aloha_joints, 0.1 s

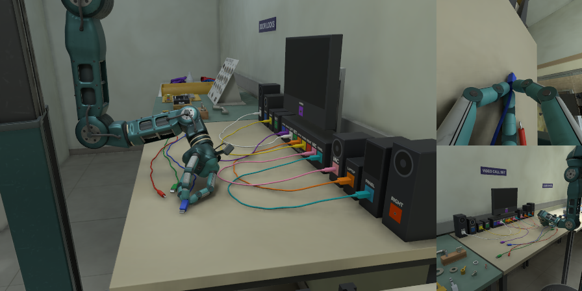R joints 20 -11 112 -44 -78 151, 229 -263 868, -56 -68 -47, -82 37 44, 4, tips 0 -9 153, 13 7 154, -6 4 151. Torso joints 695. Base. Camera 42 -922 1210, 36 88 -30, 92 -38 -3
[0.346, -0.186, 1.956, -0.773, -1.357, 2.630, 0.02, 0.000, -0.009, 0.153, 0.013, 0.007, 0.154, -0.006, 0.004, 0.151, 0.695, 0.000, 0.000, 0.000]

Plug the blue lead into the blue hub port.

[0.347, -0.186, 1.956, -0.773, -1.357, 2.629, 0.00, 0.000, -0.009, 0.152, 0.004, 0.002, 0.151, -0.005, 0.003, 0.150, 0.696, 0.000, 0.000, 0.000]
